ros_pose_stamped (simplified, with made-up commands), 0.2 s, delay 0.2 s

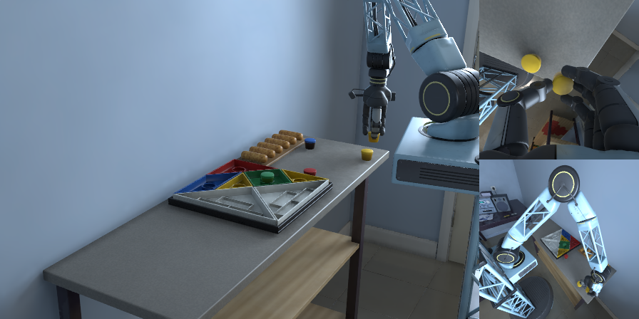R 339 -506 87, 0 0 -100, 24 -97 0, 35, tips 0 -23 174, 30 12 174, 0 36 179, -30 14 174. Camera -6 1749 805, 34 -87 -35, -93 -36 0
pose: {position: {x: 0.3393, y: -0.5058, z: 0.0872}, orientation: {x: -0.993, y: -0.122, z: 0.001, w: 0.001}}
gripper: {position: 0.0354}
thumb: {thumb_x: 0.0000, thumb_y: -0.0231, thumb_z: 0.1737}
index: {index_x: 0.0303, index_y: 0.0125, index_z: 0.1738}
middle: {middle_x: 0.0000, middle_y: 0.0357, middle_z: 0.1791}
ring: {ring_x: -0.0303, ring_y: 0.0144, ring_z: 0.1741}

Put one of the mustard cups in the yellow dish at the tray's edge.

pose: {position: {x: 0.3855, y: -0.4355, z: 0.1096}, orientation: {x: -0.992, y: -0.130, z: 0.000, w: 0.000}}
gripper: {position: 0.0209}
thumb: {thumb_x: 0.0000, thumb_y: -0.0162, thumb_z: 0.1720}
index: {index_x: 0.0303, index_y: 0.0178, index_z: 0.1755}
middle: {middle_x: 0.0000, middle_y: 0.0169, middle_z: 0.1744}
ring: {ring_x: -0.0303, ring_y: 0.0178, ring_z: 0.1756}
